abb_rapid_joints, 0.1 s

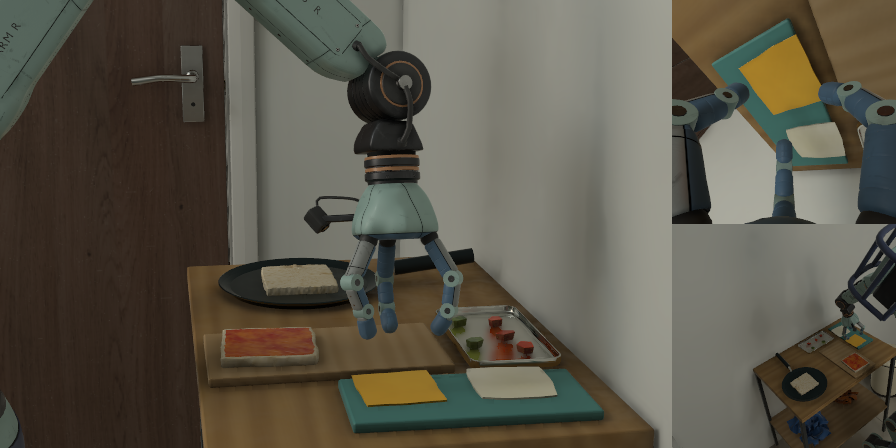R joints 6 17 104 -19 48 -20, 450 -109 81, -1 -26 -97, 89 44 -13, 70, tips 0 -43 147, 37 21 147, -37 22 147. Torso joints 152. Base. Camera 143 -1168 457, 21 95 -24, 98 -22 0
MoveAbsJ [5.5,17.1,104.0,-18.5,48.4,-20.4], vmax, fine, tool0;
g_MoveTo 69.9;
Set_thumb [0.0,-43.1,146.8];
Set_index [37.5,21.1,146.8];
Set_middle [-36.9,21.7,146.8];
Set_torso [151.8];
Set_base [0.0,0.0,0.0];

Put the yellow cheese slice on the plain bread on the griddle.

MoveAbsJ [6.3,18.2,104.3,-17.3,47.0,-21.7], vmax, fine, tool0;
g_MoveTo 69.8;
Set_thumb [0.0,-43.2,146.8];
Set_index [37.6,21.1,146.7];
Set_middle [-36.9,21.8,146.8];
